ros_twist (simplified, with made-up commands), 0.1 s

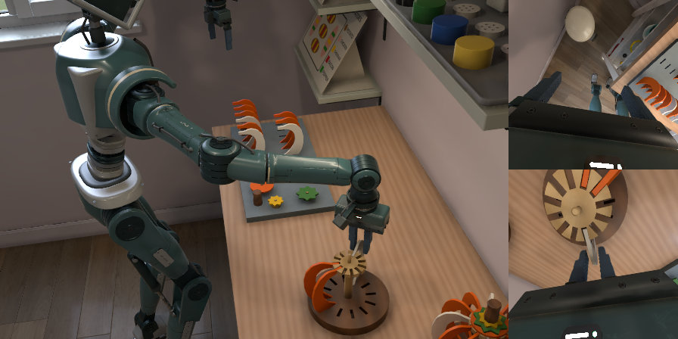R 330 -715 981, 0 0 -100, -52 86 0, 20. L 507 260 1105, 0 0 -100, 0 -100 0, 110. Base. Camera -308 -1430 1902, 38 71 -59, 85 -52 -7

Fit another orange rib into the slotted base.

right_twist: {linear: {x: 0.007, y: 0.027, z: 0.170}, angular: {x: 0.01, y: -0.01, z: 0.44}}
right_gripper: {position: 0.027}
left_twist: {linear: {x: 0.000, y: 0.000, z: 0.000}, angular: {x: 0.00, y: 0.00, z: 0.00}}
left_gripper: {position: 0.110}
cmd_vel: {linear: {x: 0.000, y: 0.000}, angular: {z: 0.00}}
